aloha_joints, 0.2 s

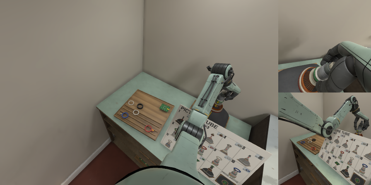R joints 10 48 75 -27 -96 41, 787 -207 235, 2 0 -100, 50 -87 1, 46, tips 19 23 149, 32 87 150, 8 89 150, -14 51 67. Torso joints 599. Base. Camera 103 34 819, 62 30 -72, 43 -90 0
[0.176, 0.839, 1.308, -0.477, -1.669, 0.716, 0.40, 0.019, 0.023, 0.149, 0.032, 0.087, 0.150, 0.008, 0.089, 0.150, -0.014, 0.051, 0.067, 0.599, 0.000, 0.000, 0.000]

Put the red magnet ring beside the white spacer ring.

[0.176, 0.839, 1.308, -0.477, -1.669, 0.716, 0.45, 0.019, 0.021, 0.149, 0.032, 0.091, 0.150, 0.008, 0.090, 0.150, -0.014, 0.050, 0.071, 0.599, 0.000, 0.000, 0.000]
